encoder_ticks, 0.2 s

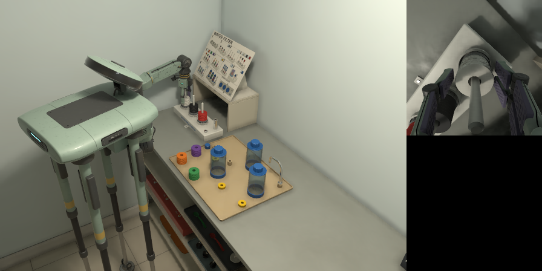R joints -62 107 86 70 -105 -99 56, 770 263 106, 0 0 -100, 91 42 0, 64. Torso joints 608. Base. Camera -608 -1247 1243, 59 57 -57, 70 -71 0
1337,3267,3027,2846,854,916,2680,64,608,0,0,2048

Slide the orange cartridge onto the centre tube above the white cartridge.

1344,3286,3008,2824,846,888,2687,64,608,0,0,2048
